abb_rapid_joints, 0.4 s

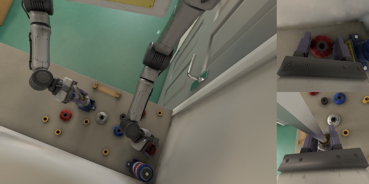R joints -25 15 -9 109 68 -67 95, 246 -118 128, 13 83 -54, 99 -15 1, 30. L joints 0 -8 -10 66 108 63 100, 428 226 23, 45 71 -54, 84 -54 0, 55. Torso joints 562. Base. Camera 459 55 841, -36 9 -93, -9 99 13
T_ROB_R: MoveAbsJ [-25.3,15.3,-8.7,109.3,67.8,-66.9,94.6], vmax, fine, tool0;
T_ROB_R: g_MoveTo 29.7;
T_ROB_L: MoveAbsJ [0.0,-8.2,-10.0,65.8,108.0,62.6,100.3], vmax, fine, tool0;
T_ROB_L: g_MoveTo 54.7;
Set_torso [562.0];
Set_base [0.0,0.0,0.0];

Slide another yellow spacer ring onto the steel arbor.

T_ROB_R: MoveAbsJ [-25.2,15.4,-8.8,109.1,67.4,-67.0,95.0], vmax, fine, tool0;
T_ROB_R: g_MoveTo 37.6;
T_ROB_L: g_MoveTo 52.0;
Set_base [0.1,0.0,0.0];
